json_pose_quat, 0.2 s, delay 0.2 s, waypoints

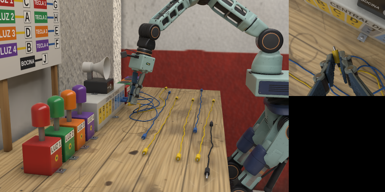R 599 276 892, 20 19 -96, 65 -76 -1, 12. Base. Camera 370 1593 1205, 13 -97 -22, -99 -14 1
{"arm": {"position": [0.599, 0.276, 0.892], "rotation": [0.053, -0.930, -0.341, -0.130], "gripper": 0.012}, "base": [0.000, 0.000, 0.000]}

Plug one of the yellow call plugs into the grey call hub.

{"arm": {"position": [0.608, 0.278, 0.892], "rotation": [0.030, -0.972, -0.192, -0.134], "gripper": 0.000}, "base": [0.000, -0.001, 0.000]}
